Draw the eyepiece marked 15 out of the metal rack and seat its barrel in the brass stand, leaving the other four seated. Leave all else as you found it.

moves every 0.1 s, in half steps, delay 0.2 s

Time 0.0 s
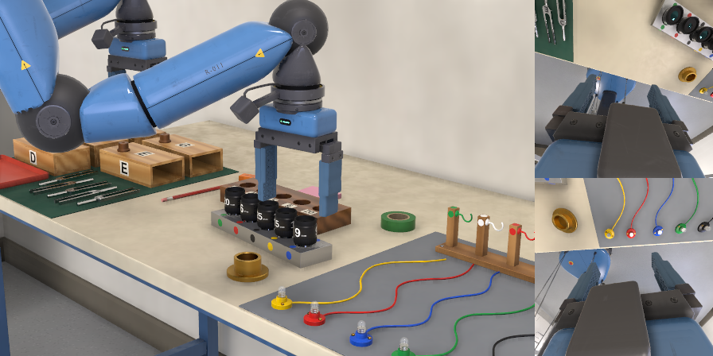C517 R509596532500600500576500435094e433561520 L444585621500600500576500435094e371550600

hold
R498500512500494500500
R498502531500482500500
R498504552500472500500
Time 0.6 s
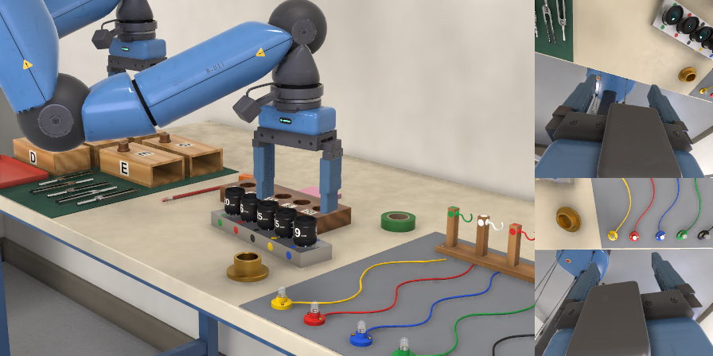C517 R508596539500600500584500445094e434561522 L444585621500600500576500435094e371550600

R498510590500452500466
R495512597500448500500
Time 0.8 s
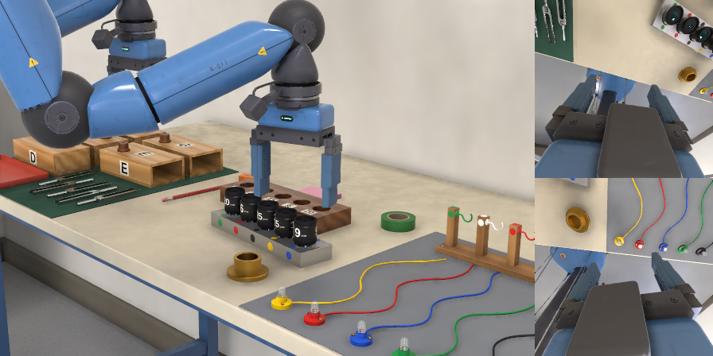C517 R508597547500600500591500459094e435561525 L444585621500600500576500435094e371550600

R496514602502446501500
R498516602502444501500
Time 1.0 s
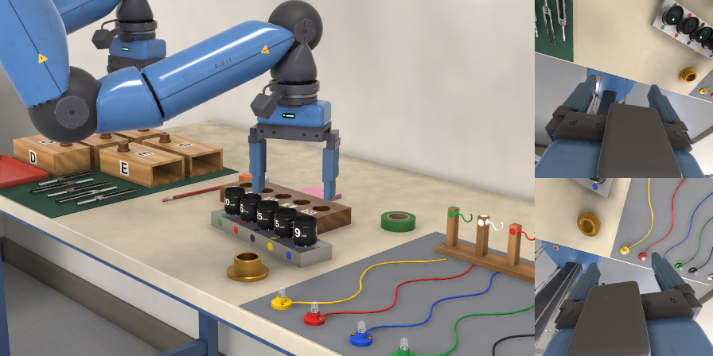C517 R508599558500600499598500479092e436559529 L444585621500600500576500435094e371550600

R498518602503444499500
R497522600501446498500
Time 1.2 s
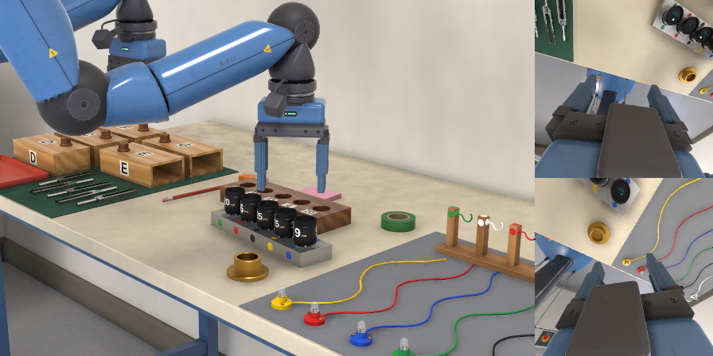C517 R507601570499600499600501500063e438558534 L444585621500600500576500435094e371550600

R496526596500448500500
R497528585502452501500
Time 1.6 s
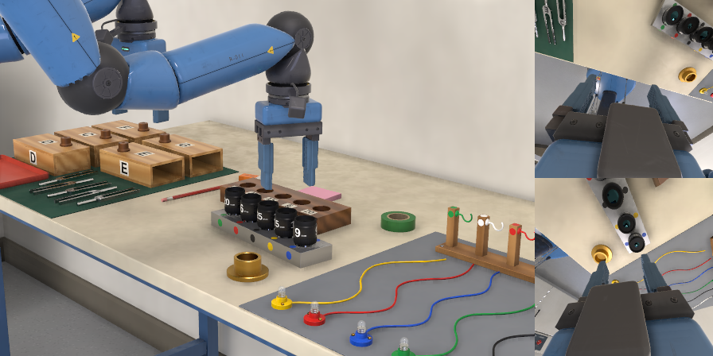C517 R506607591499600499592501539060e442553544 L444585621500600500576500435094e371550600

R500536534502470501500
R499526515500482500500
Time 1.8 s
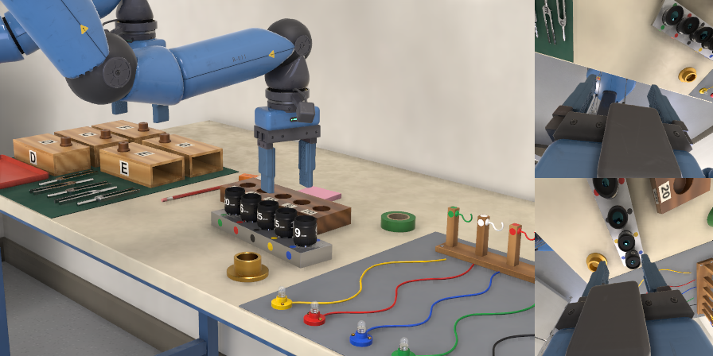C517 R506611597500600500585500553060e444550548 L444585621500600500576500435094e371550600

R501510504
R500502500
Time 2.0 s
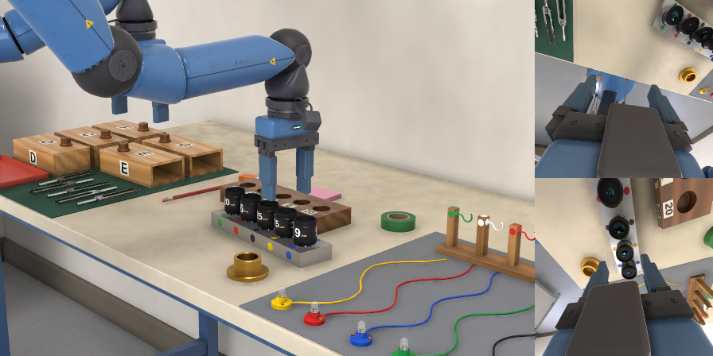C517 R506614599500600499580501560060e444549549 L444585621500600500576500435094e371550600

hold
hold
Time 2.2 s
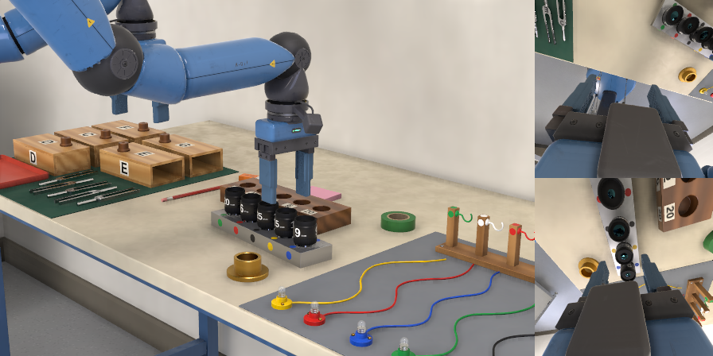C517 R506614600500600500580500560060e444549549 L444585621500600500576500435094e371550600

R500512500
R500530500
R500544500
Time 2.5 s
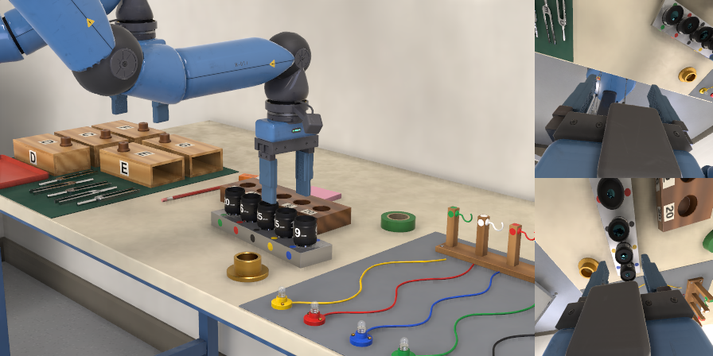C517 R506614600500600500580500560060e445549549 L444585621500600500576500435094e371550600

R500550500
R500544500
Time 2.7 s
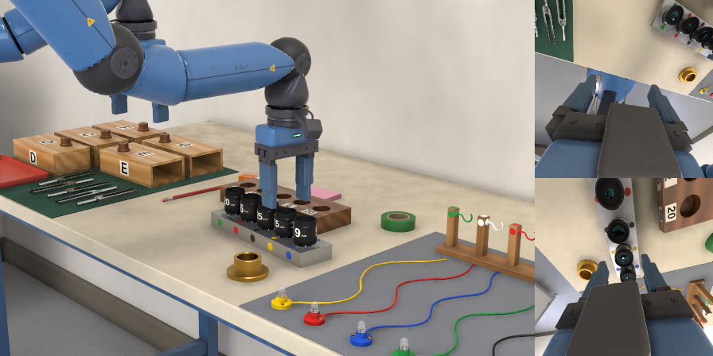C517 R506619600500600500580500560060e445548550 L444585621500600500576500435094e371550600

R500530500
R498516499
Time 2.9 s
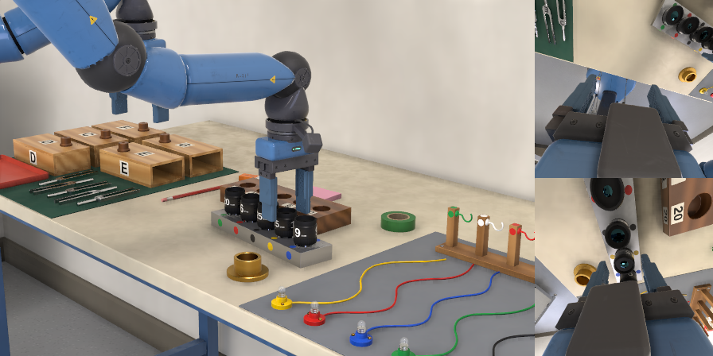C517 R506625600500600499580501560060e446547551 L444585621500600500576500435094e371550600

R498506499
hold
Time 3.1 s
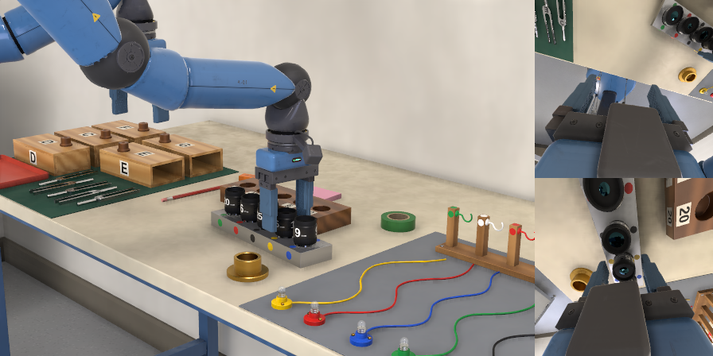C517 R506627600500600499580501560060e447547551 L444585621500600500576500435094e371550600

R500498500500500500460
R500498500500500500460
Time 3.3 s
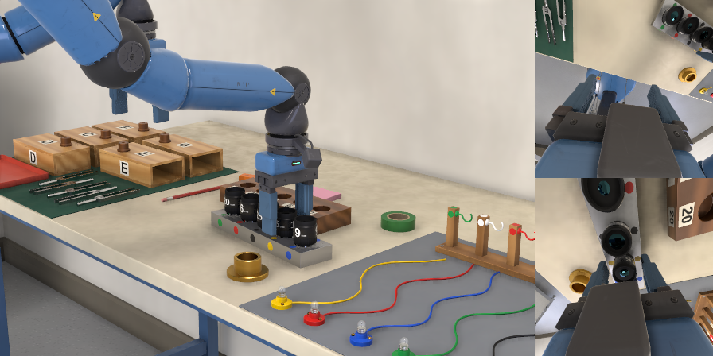C517 R506628600500600500580500560060e447547551 L444585621500600500576500435094e371550600

R500500500500500500460
hold
hold
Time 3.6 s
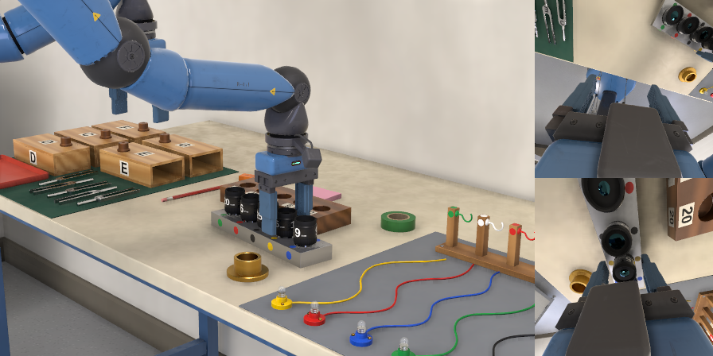C517 R506628600500600500580500560060e447547551 L444585621500600500576500435094e371550600

R500498500500500500460
R500498500500500500462
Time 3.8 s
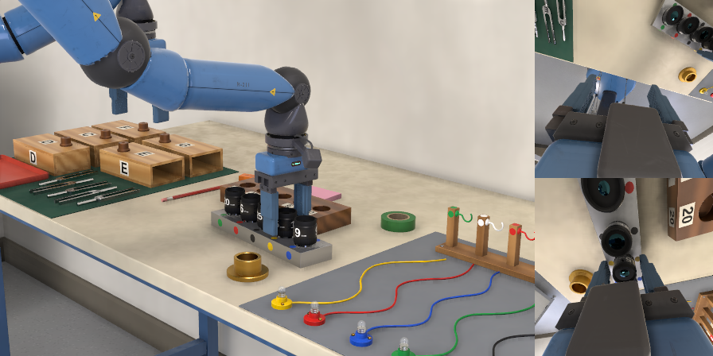C517 R506628600500600500580500560040e447547551 L444585621500600500576500435094e371550600

hold
hold
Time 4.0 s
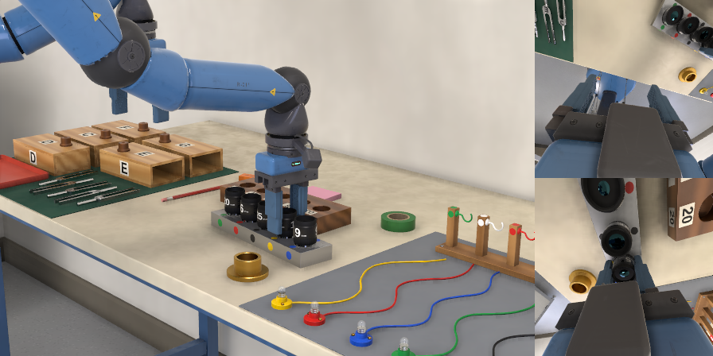C517 R506628600500600500580500560037e447547551 L444585621500600500576500435094e371550600

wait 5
R500486500
R500474500
R498456499
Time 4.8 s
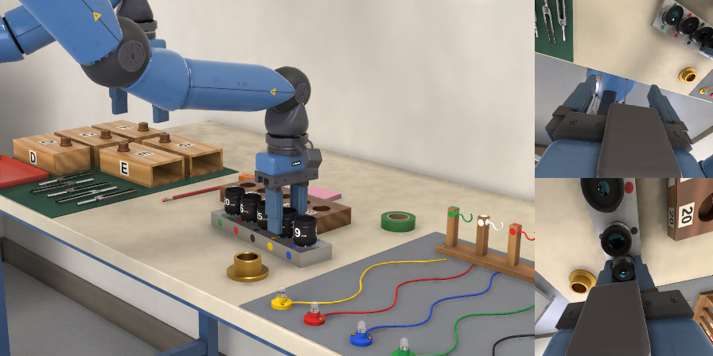C517 R506628600500600500580501560037e446547551 L444585621500600500576500435094e371550600

R498440499
R500434500
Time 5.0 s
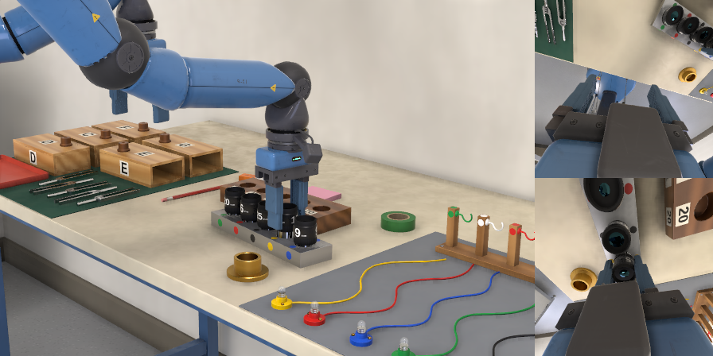C517 R506624600500600500580500560037e445548550 L444585621500600500576500435094e371550600

R497436495500500500500
R485446476
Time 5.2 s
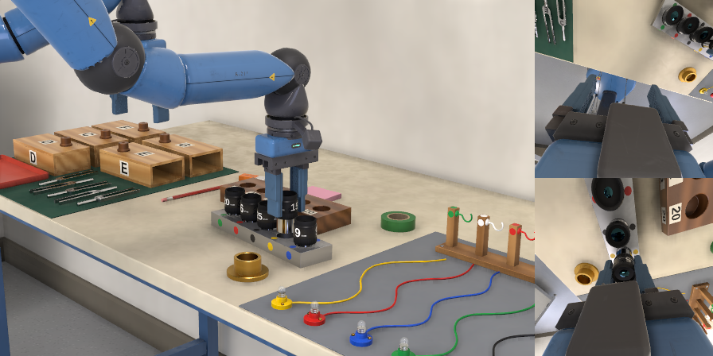C517 R506617600500600500580500560037e444549549 L444585621500600500576500435094e371550600

R473460453
R462478435
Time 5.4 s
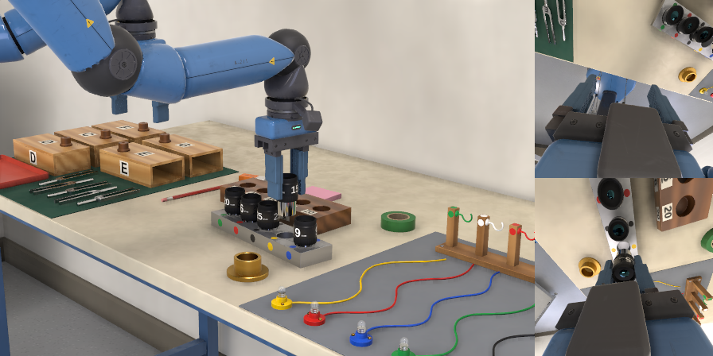C517 R506610599500600500580500560037e442551547 L444585621500600500576500435094e371550600

R455496424
R455516424
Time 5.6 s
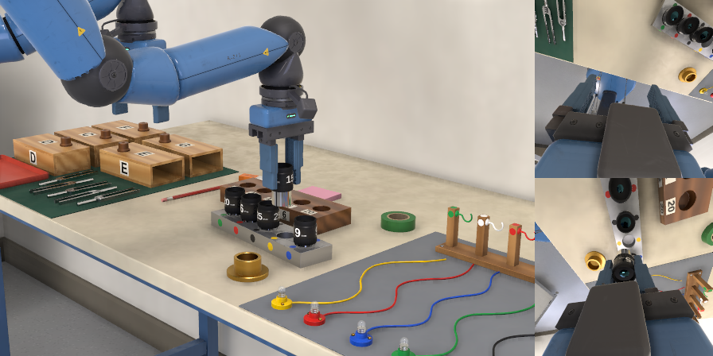C517 R502606593500600500580500560037e438556542 L444585621500600500576500435094e371550600

R459530432
R469540446
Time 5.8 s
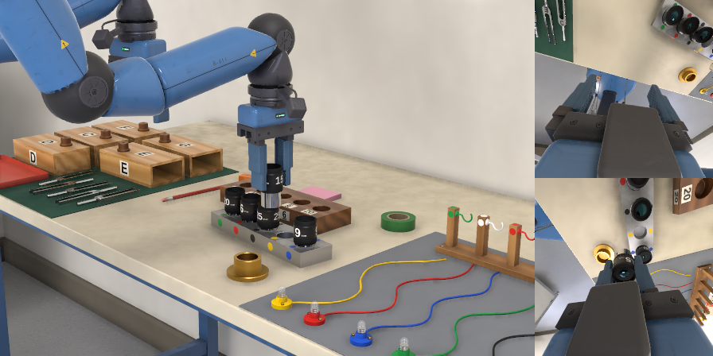C517 R497606584500600500580500560037e432560536 L444585621500600500576500435094e371550600

R477546461
R487544477
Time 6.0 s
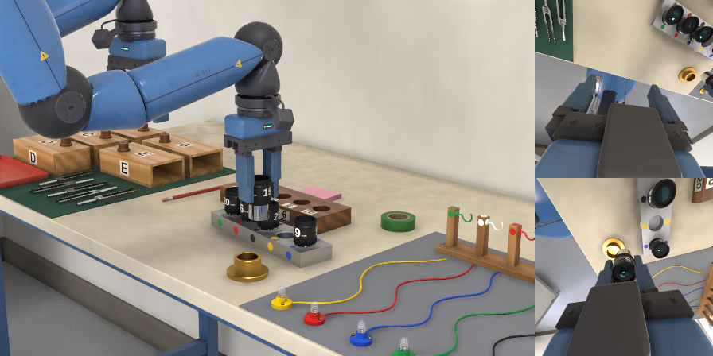C517 R493610577500600500580500560037e427562531 L444585621500600500576500435094e371550600

R493536489
R497518497
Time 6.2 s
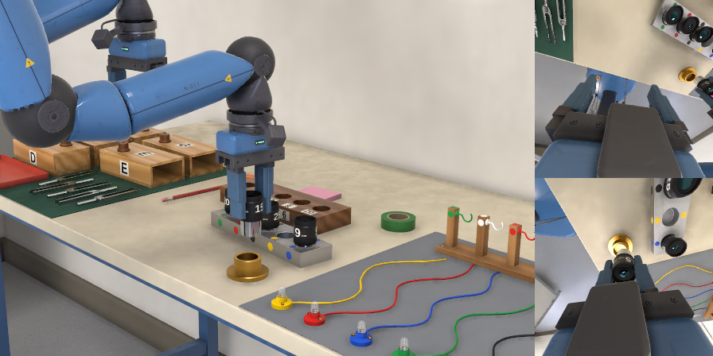C517 R491616573500600500580500560037e424563529 L444585621500600500576500435094e371550600

hold
R500498500
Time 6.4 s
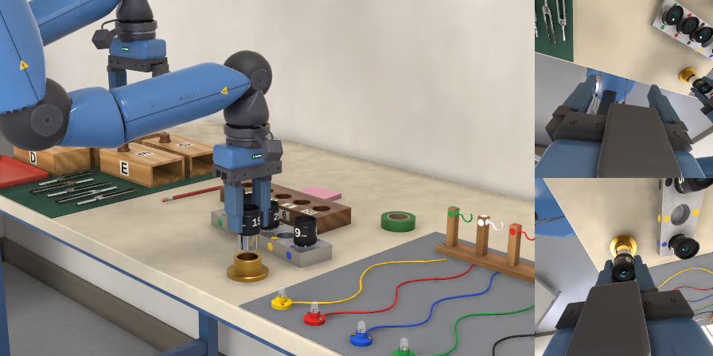C517 R491619572500600500580500560037e424563529 L444585621500600500576500435094e371550600

hold
R500500500
R500502500
R500504500
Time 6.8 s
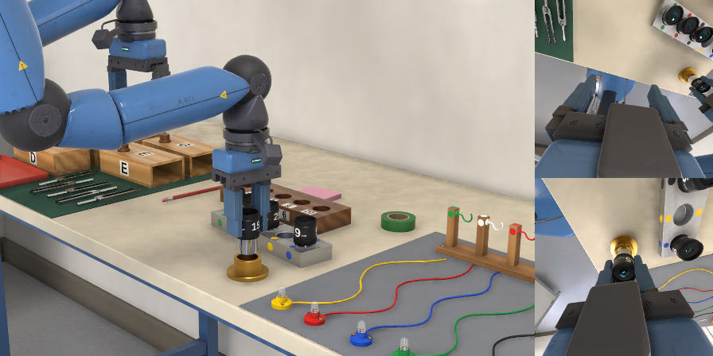C517 R491619572500600500580500560037e424563529 L444585621500600500576500435094e371550600

R500506500
R500508500
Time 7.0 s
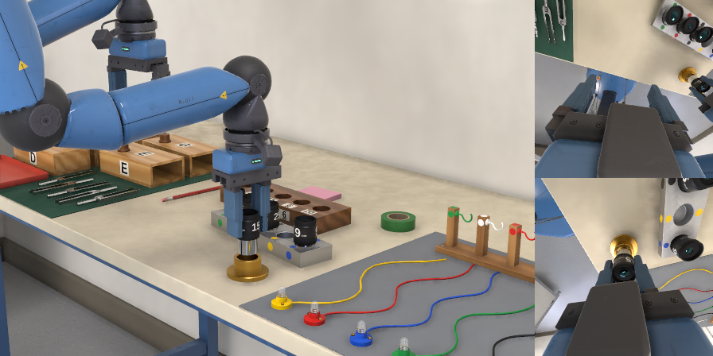C517 R491620572500600500580500560037e424563529 L444585621500600500576500435094e371550600

R500508500
R500508500
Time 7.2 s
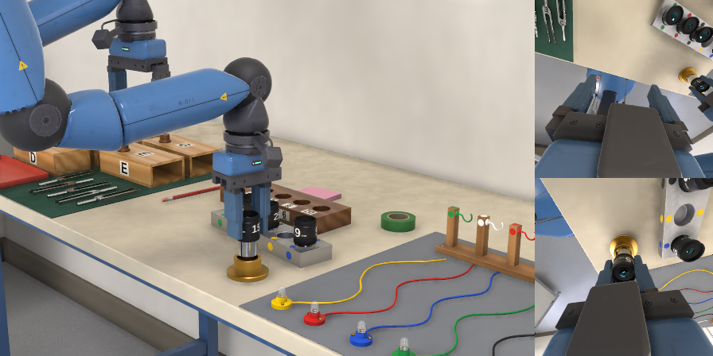C517 R491621573500600500580500560037e424563529 L444585621500600500576500435094e371550600

R500508500
R498510499
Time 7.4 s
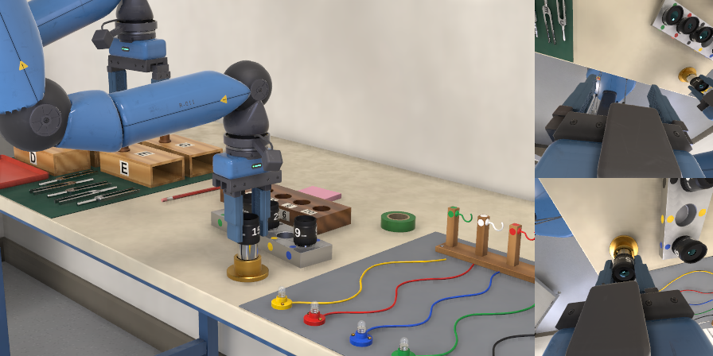C517 R491622573500600500580500560037e424563529 L444585621500600500576500435094e371550600

R498510499
R500510500
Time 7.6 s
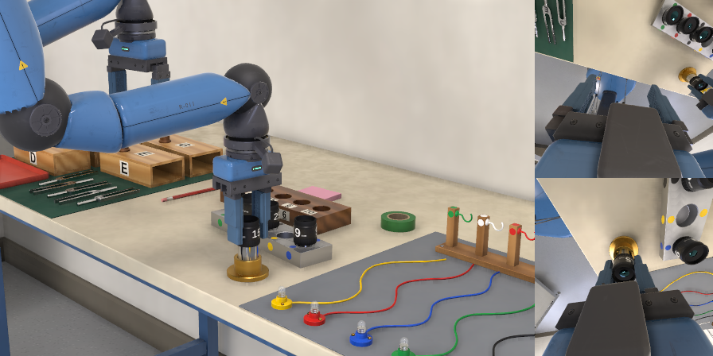C517 R491623573500600500580500560037e424563529 L444585621500600500576500435094e371550600

R500508500
R500508500
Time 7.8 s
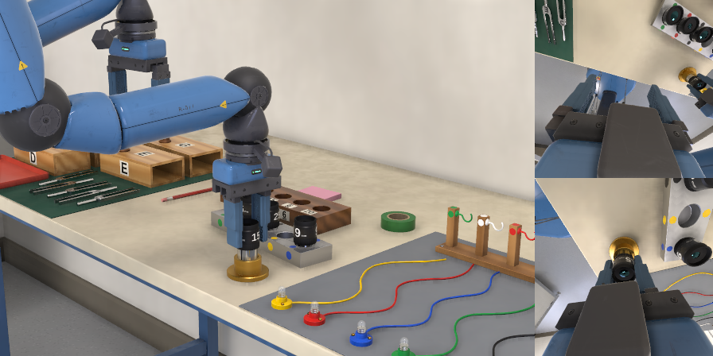C517 R491624573500600500580500560037e424563529 L444585621500600500576500435094e371550600

R498508499
R500508500
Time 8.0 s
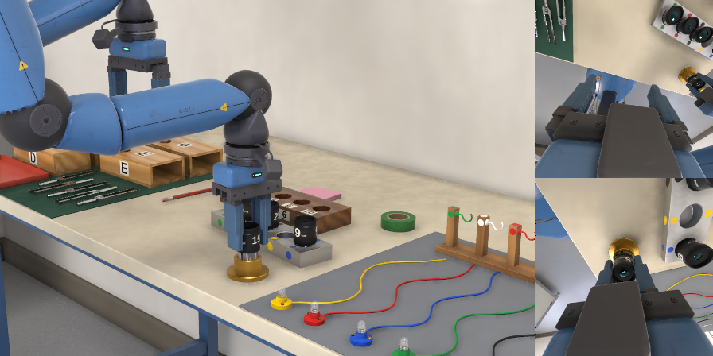C517 R491625573500600500580500560037e424563529 L444585621500600500576500435094e371550600

R500508500
R500508500
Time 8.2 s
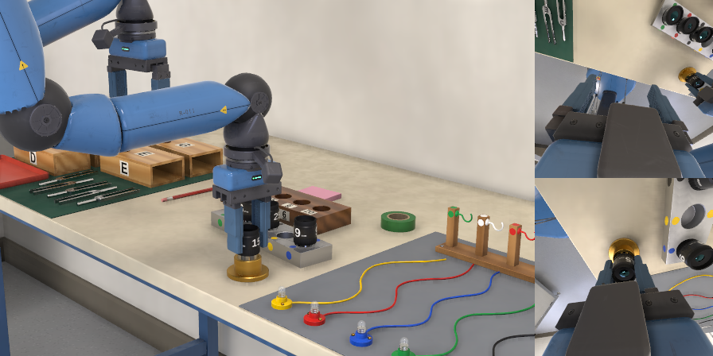C517 R491626573500600500580500560037e424563529 L444585621500600500576500435094e371550600

hold
R500500500
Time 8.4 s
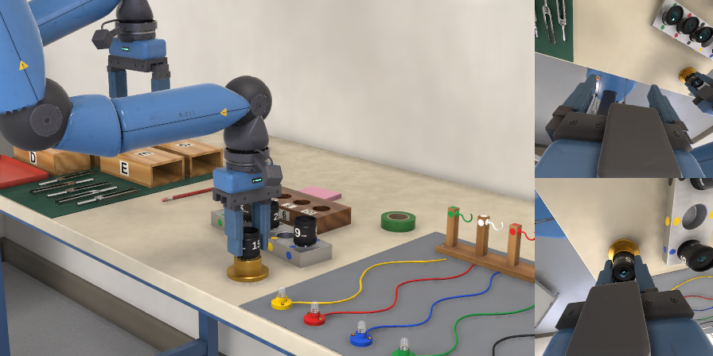C517 R491627573500600500580500560037e424563529 L444585621500600500576500435094e371550600

hold
hold
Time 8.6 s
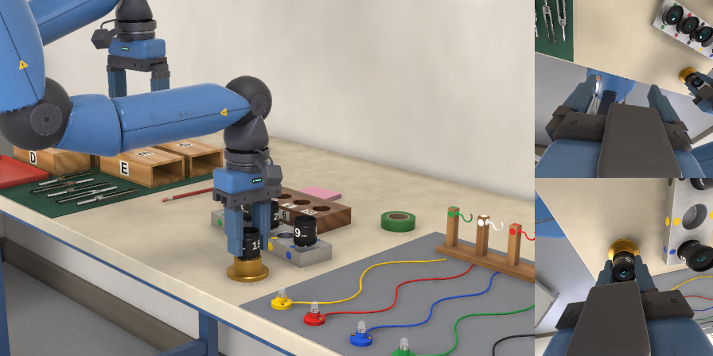C517 R491627573500600500580500560037e424563529 L444585621500600500576500435094e371550600

hold
hold
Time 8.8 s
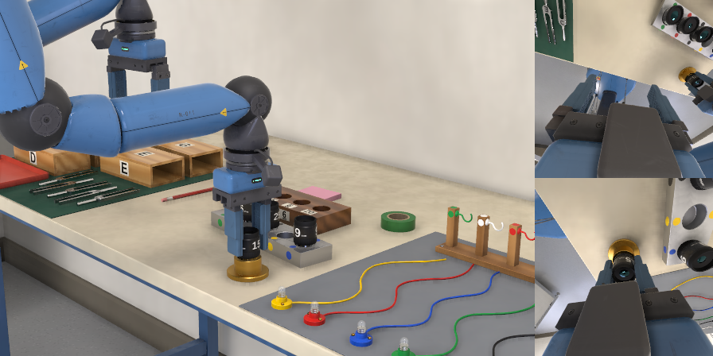C517 R491627573500600500580500560037e424563529 L444585621500600500576500435094e371550600

hold
R500500500500500500523
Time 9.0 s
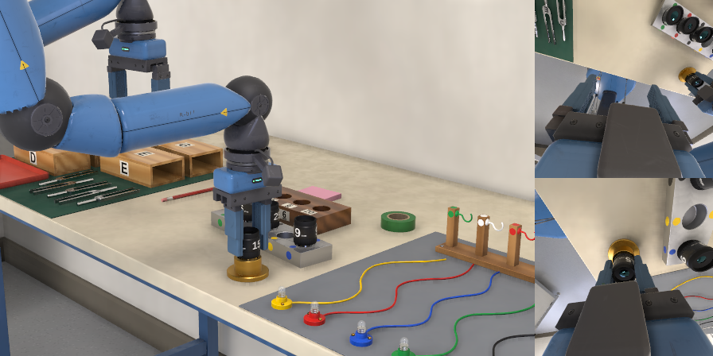C517 R491627573500600500580500560037e424563529 L444585621500600500576500435094e371550600

hold
R498500499
hold
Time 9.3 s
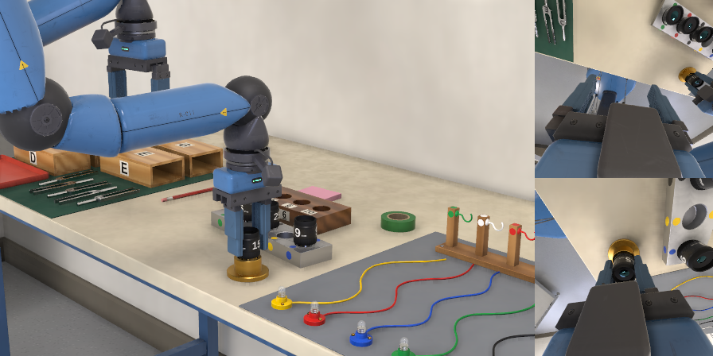C517 R491627573500600500580500560037e424563529 L444585621500600500576500435094e371550600

hold
hold
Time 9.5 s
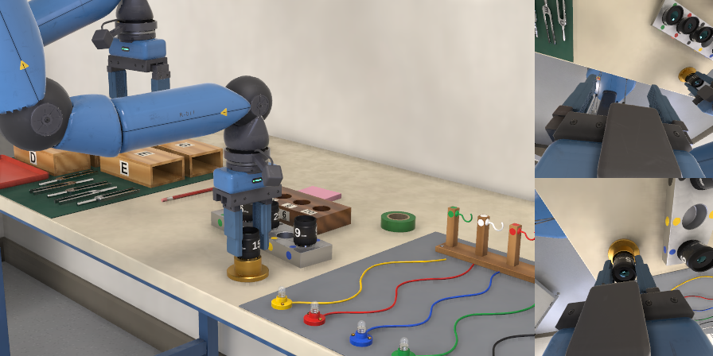C517 R491627573500600500580500560054e424563529 L444585621500600500576500435094e371550600

hold
R500490500
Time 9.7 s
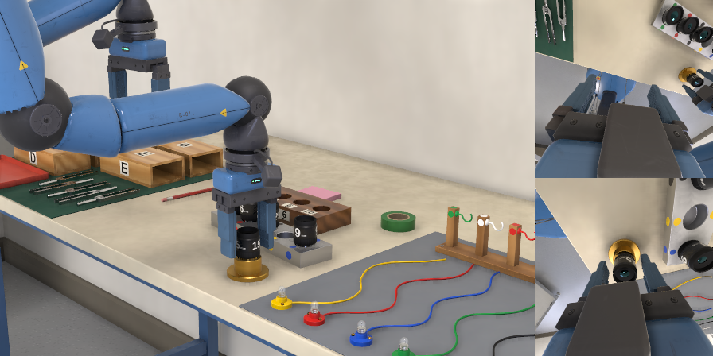C517 R491627573500600500580500560060e424563529 L444585621500600500576500435094e371550600

R500478500
R500458500
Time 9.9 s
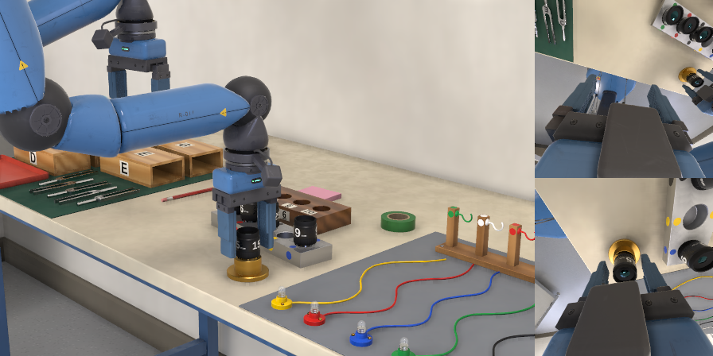C517 R491626573500600500580500560060e424563529 L444585621500600500576500435094e371550600

R500440500500500500534
R500430500
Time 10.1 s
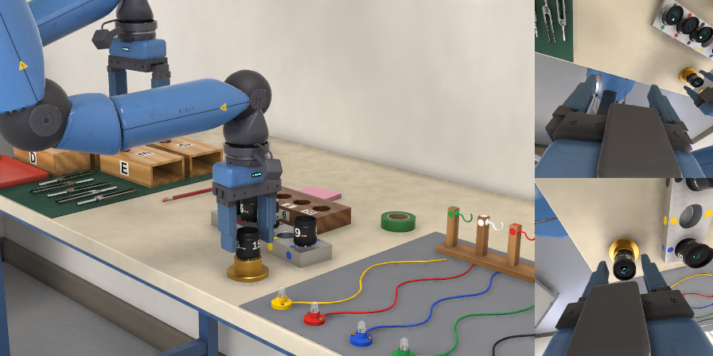C517 R491622573500600500580500560060e424563529 L444585621500600500576500435094e371550600

R500428500
R500434500
